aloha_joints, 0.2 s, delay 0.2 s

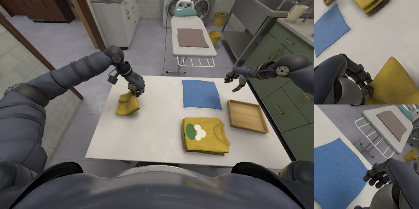R joints 65 84 -67 112 76 -54 19, 504 -389 182, 0 0 -100, 98 21 0, 50, tips 15 14 124, 21 79 126, 4 79 125, -13 80 121, -28 82 109. L joints 72 39 -73 101 89 -81 -35, 484 123 134, 2 29 -96, 6 96 29, 0, tips 17 -43 122, 22 -57 126, 3 -56 125, -13 -51 122, -27 -53 109. Torso joints 694. Base. Head 0 57. Camera 120 0 592, 54 0 -84, 0 -100 0
[1.250, 0.689, -1.279, 1.764, 1.546, -1.406, -0.607, 0.00, 0.017, -0.043, 0.122, 0.022, -0.057, 0.126, 0.003, -0.056, 0.125, -0.013, -0.051, 0.122, -0.027, -0.053, 0.109, 1.136, 1.468, -1.162, 1.955, 1.329, -0.942, 0.329, 0.52, 0.015, 0.014, 0.124, 0.021, 0.079, 0.126, 0.004, 0.079, 0.125, -0.013, 0.080, 0.121, -0.028, 0.082, 0.109, 0.694, 0.000, 0.000, 0.000, 0.001, 0.999]

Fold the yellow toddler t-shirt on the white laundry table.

[1.283, 0.731, -1.202, 1.789, 1.636, -1.427, -0.603, 0.00, 0.018, -0.065, 0.111, 0.020, -0.041, 0.118, 0.004, -0.049, 0.122, -0.013, -0.052, 0.122, -0.027, -0.053, 0.109, 1.137, 1.468, -1.162, 1.956, 1.328, -0.943, 0.330, 0.52, 0.015, 0.014, 0.124, 0.021, 0.079, 0.126, 0.004, 0.079, 0.125, -0.013, 0.080, 0.121, -0.028, 0.081, 0.109, 0.694, 0.000, 0.000, 0.000, -0.002, 0.999]
